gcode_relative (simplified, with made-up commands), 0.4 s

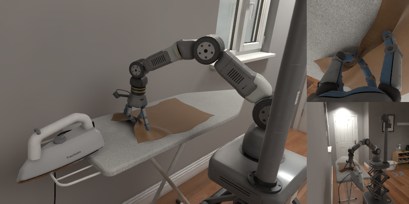R 479 187 914, 10 0 -100, 1 -100 0, 1, tips 0 -8 120, 75 0 122, 0 6 120, -81 0 120. Camera -259 763 1361, 69 -63 -36, -66 -75 4

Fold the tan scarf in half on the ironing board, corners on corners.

G91 G1 X1.2 Y-56.5 Z22.8 A-0.2 B-7.8 C0.9 S0.5
M100 (thumb) 0.0 1.0 -0.2
